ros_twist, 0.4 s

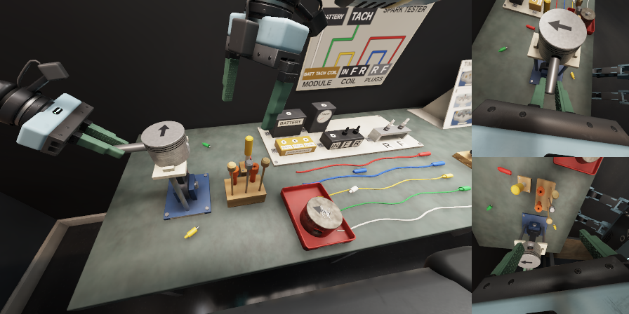R 468 -70 328, -11 21 -97, -90 -44 1, 110. L 507 205 231, 1 -65 -76, -100 -1 0, 19. Base. Head -9 46. Camera 213 -12 470, 68 -11 -72, -15 -99 0

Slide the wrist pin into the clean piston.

right_twist: {linear: {x: 0.000, y: 0.000, z: 0.000}, angular: {x: 0.00, y: 0.00, z: 0.00}}
right_gripper: {position: 0.110}
left_twist: {linear: {x: 0.000, y: -0.047, z: 0.000}, angular: {x: 0.00, y: 0.00, z: 0.00}}
left_gripper: {position: 0.000}
cmd_vel: {linear: {x: 0.000, y: 0.000}, angular: {z: 0.000}}
head: {pan: 0.00, tilt: 0.00}
